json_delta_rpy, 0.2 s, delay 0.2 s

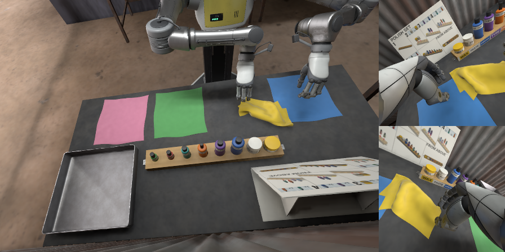R 598 29 81, 6 7 -100, 95 -31 3, 31, tips 15 29 133, 25 75 135, 7 77 135, -12 77 131. L 643 233 123, 1 -9 -100, -100 8 -1, 35, tips 14 -26 134, 25 -76 135, 7 -76 136, -11 -77 131. Base. Camera 1118 -180 759, -50 -8 -86, 6 99 -12

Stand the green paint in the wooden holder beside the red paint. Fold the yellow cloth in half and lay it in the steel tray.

{"right": {"position": {"x": -1.6, "y": 2.9, "z": -1.6}, "rotation": {"roll": 0.0, "pitch": 0.1, "yaw": -1.0}, "grip": 0.34}, "left": {"position": {"x": -0.6, "y": 0.1, "z": -0.1}}}
